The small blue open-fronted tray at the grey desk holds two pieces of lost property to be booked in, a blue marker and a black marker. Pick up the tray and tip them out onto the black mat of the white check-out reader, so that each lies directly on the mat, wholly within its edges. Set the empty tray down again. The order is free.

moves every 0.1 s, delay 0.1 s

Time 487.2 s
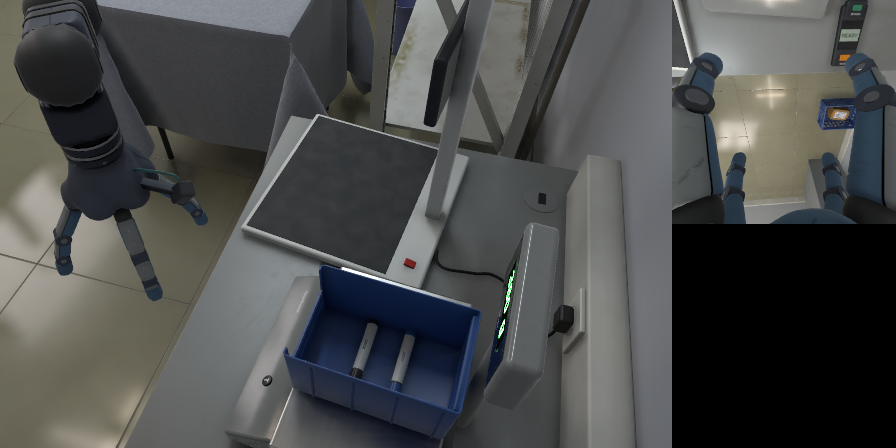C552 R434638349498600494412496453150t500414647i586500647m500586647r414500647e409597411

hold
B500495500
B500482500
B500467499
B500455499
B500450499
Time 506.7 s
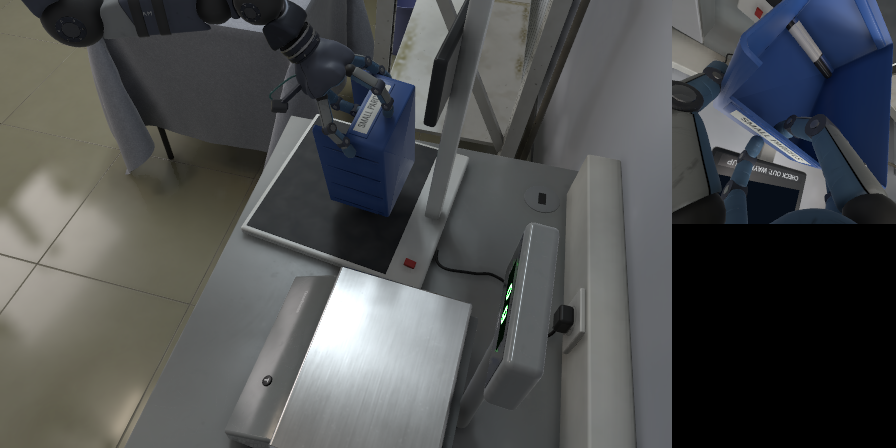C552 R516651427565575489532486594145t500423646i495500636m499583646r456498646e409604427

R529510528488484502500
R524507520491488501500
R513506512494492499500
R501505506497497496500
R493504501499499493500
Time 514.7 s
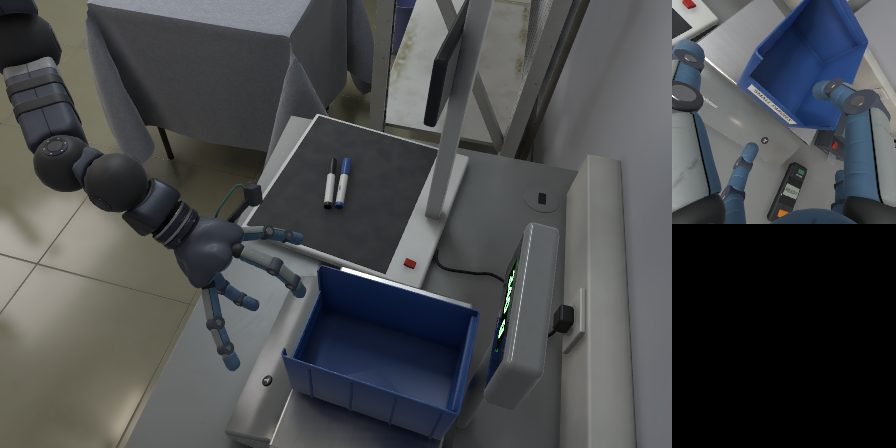C552 R474660344570567476468500405150t500401640i554500649m500610632r442500647e392607408

R491488503i510500498
Rt500501500i510500498
hold
hold
hold
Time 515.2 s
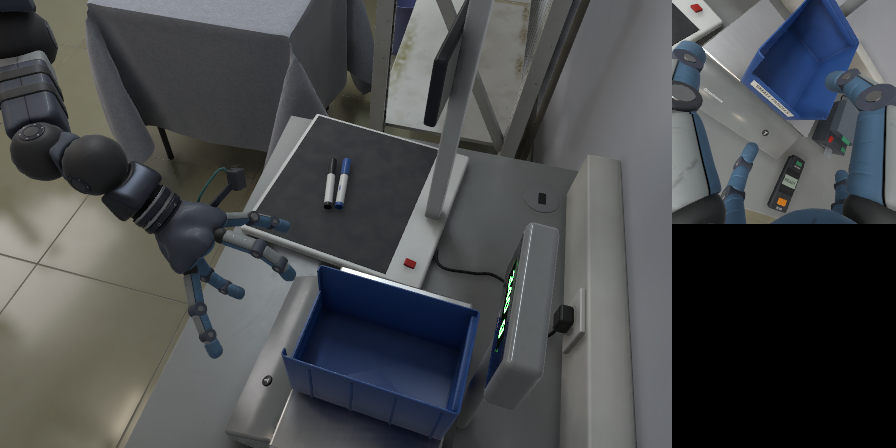C552 R471657345570567476468500405150t500402640i566500647m500610632r442500647e390607410

hold
hold
hold
hold
hold
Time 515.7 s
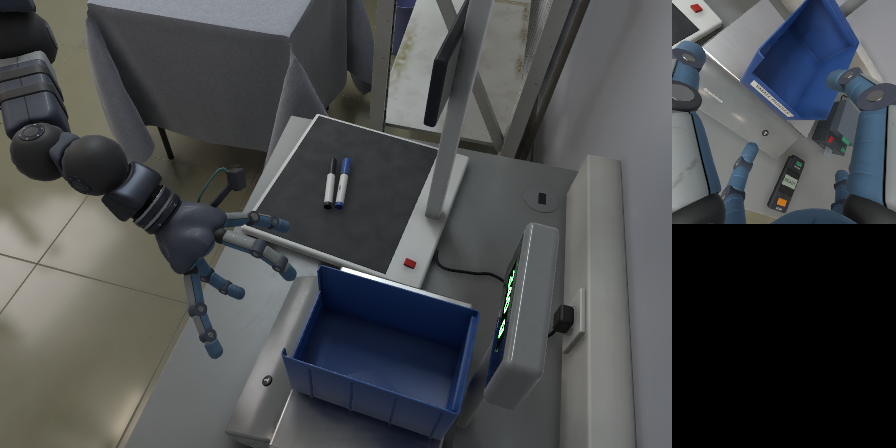C552 R471657345570567476468500405150t500402640i566500647m500610632r442500647e390607410

hold
hold
hold
hold
hold
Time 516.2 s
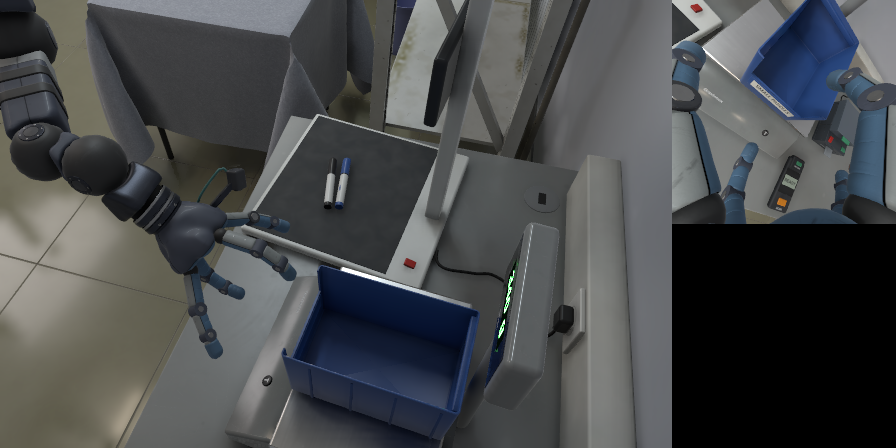C552 R471657345570567476468500405150t500402640i566500647m500610632r442500647e390607410

done
